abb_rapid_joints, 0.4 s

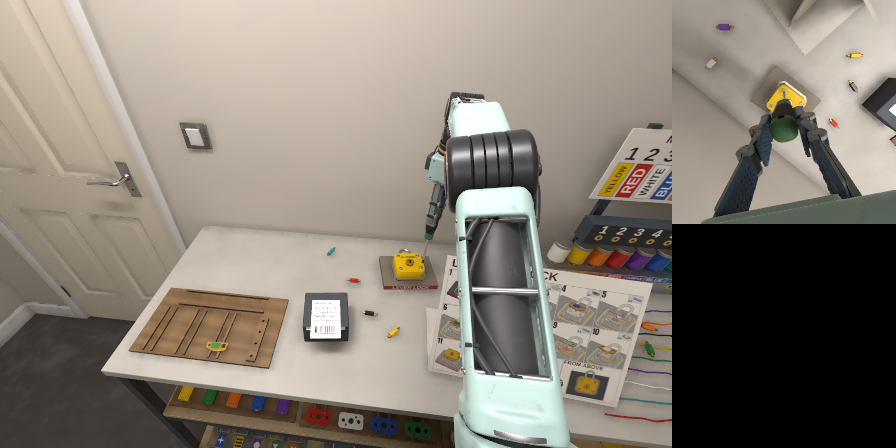R joints -4 53 -17 51 15 78 110, 682 -36 272, 0 1 -100, -87 50 0, 31. Torso joints 446. Base. Camera 5 146 773, 77 10 -63, 13 -99 0
MoveAbsJ [-4.1,52.7,-17.3,51.1,14.6,77.9,110.3], vmax, fine, tool0;
g_MoveTo 30.7;
Set_torso [446.3];
Set_base [0.0,0.0,0.0];

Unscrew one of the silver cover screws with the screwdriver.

MoveAbsJ [-4.7,53.6,-18.6,52.9,16.0,75.4,117.3], vmax, fine, tool0;
g_MoveTo 0.4;
Set_base [0.1,0.0,0.0];
